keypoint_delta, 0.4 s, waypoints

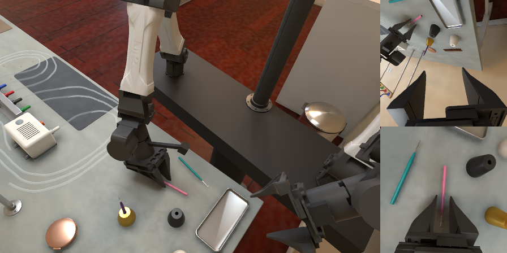R -20 639 308, 27 90 -34, -48 -18 -86, 26. L 178 463 160, -80 59 -9, 39 40 -83, 75. Camera 655, 6 78 62, 100 -8 0

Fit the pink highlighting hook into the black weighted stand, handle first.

R500502501490495477515504521 L500500500
